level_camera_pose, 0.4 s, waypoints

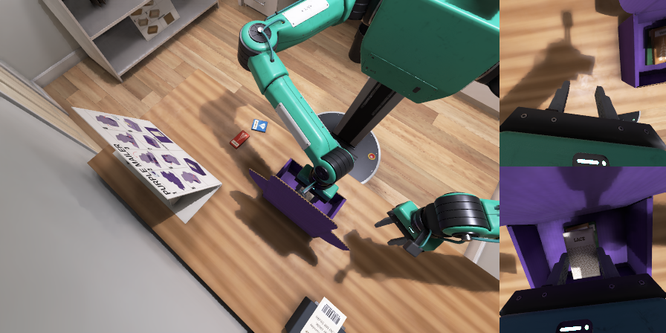R 174 716 169, -12 98 -13, -75 -1 66, 48. L 381 661 46, -17 98 -10, -49 0 87, 45. Base. Camera 1628, -1 94 35, 100 1 0
R543679292488598487425499566048 L595665262483598490451500587045 B500500500

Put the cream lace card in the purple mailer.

R544692292488598487424499565066
